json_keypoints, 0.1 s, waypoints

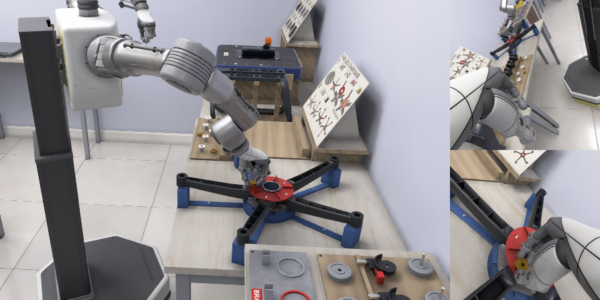R 462 -429 877, 0 0 -100, 100 2 0, 17, tips 16 34 134, 26 68 135, 6 66 135, -11 47 60. L 365 579 1092, 0 0 -100, -17 99 0, 4, tips 17 -36 122, 19 -66 124, 7 -47 80, -11 -43 71. Base. Camera -117 -1516 1620, 36 81 -46, 92 -38 4
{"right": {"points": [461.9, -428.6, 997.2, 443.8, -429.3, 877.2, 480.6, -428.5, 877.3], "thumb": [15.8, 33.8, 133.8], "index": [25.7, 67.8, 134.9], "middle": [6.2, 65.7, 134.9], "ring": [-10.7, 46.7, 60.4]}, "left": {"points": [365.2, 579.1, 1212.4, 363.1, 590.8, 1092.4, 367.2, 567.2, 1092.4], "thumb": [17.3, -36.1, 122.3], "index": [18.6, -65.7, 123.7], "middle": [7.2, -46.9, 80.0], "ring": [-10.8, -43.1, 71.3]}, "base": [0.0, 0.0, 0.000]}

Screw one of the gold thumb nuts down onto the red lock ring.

{"right": {"points": [462.5, -429.5, 996.7, 451.1, -428.3, 876.7, 472.6, -431.5, 876.6], "thumb": [15.8, 46.7, 129.8], "index": [24.2, 60.2, 132.5], "middle": [6.8, 60.2, 132.8]}, "left": {"points": [366.0, 579.5, 1212.0, 363.5, 591.1, 1092.1, 367.6, 568.1, 1092.0], "thumb": [17.1, -36.0, 122.3], "index": [18.3, -65.3, 123.6], "middle": [7.1, -47.0, 80.3], "ring": [-10.8, -43.3, 71.0]}, "base": [-0.4, -0.1, 0.001]}
